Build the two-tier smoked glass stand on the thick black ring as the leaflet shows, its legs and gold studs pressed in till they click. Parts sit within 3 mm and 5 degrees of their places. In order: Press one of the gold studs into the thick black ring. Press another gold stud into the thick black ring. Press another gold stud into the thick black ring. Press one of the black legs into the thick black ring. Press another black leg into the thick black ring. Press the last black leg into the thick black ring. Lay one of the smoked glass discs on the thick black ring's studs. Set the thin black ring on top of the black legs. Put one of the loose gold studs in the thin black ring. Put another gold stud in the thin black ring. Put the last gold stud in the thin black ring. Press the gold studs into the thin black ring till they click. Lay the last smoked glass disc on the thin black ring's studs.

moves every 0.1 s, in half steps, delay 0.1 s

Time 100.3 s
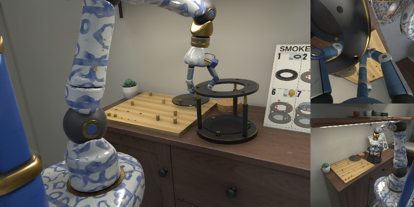C519 R531573473485599505402484511009t500479638i505495642m497491642e474490427

Rt500523489i453480441m546484442
Rt500523489i467472449m543488447
Rt500523488i469471448m539488449
Rt500516491i482480469m516498484
Rt500508499i494490491m495509518
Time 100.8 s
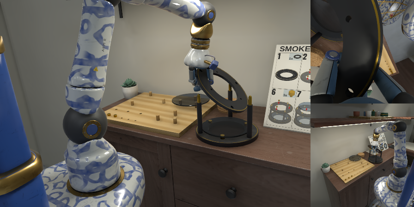C519 R532574472486599505402485512038t500500628i468487616m537473599e474490427

R496506500t500506502i497493496m487513530
R498516500t500506501i494490489m495509515
R498518500t500506498i493488484m498507506
R498514502t500507497i493485481m503504497
R498510502t500509495i493485480
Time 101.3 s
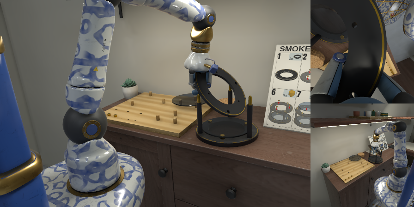C519 R531577472486599505402485513036t500503631i469492622m533475612e475491427

R498508504t500507497i493486482m501505502
R498506504i494487485m499506505
hold
Rm500506504
Rt500506496m501506503
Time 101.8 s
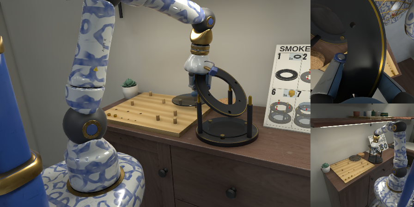C519 R531578472487599506402486514038t500506631i468492621m534475610e475491427

R498502502498496504500t500505497i495489487m500505503
Rt500499504i499491495m494508511
Rt500479515i523506520m466524535
Rt500447521i564530533m426544543
Rt500426513i592544522m406556533
R500500502498496502500t500440504i574538508m421549514
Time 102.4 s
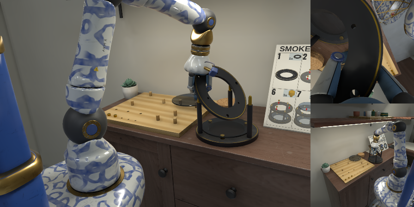C519 R531579472485599506402485513014t500486645i488503641m513486635e475491427

Rt500468497i548522496m454531497
Rt500480495i526511493m476518493
Rt500487496
Rt500494498
Rt500496498i506503497m495504497
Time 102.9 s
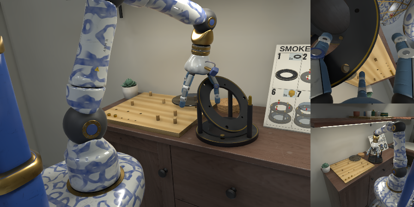C519 R531579473484599505402484512142t500418647i569540648m430540648e476491428

Rt500489493i511507493m489507493
Rt500480488i519511487m481511487
Rt500478484i521512484m479512484
Rt500483486i517509486m484509486
Rt500491492
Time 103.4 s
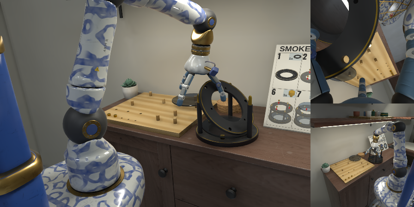C519 R531579473484599504402484512142t500397633i589551635m411552635e476491428

Rt500496496
hold
Rt500501500i498499501m502499501
R502498498503504506500t500507506i492496505m507496505
R504494498507510513500t500512510i488494509m511493509
